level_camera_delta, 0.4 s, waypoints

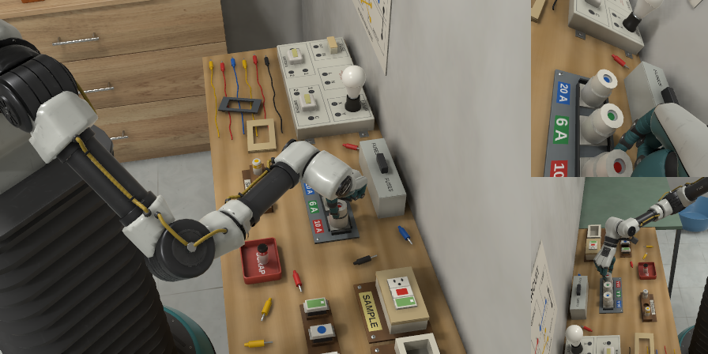R 84 1030 945, 0 100 0, 40 0 91, 15, tips 14 26 124, 16 68 125, 7 44 65, -10 41 58, -21 40 52. Base. Camera 1093, -5 70 71, 100 7 0

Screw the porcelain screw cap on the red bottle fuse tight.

R500500500499581499486t506538483i506462482m500501498r499501499l500501499 B500500500
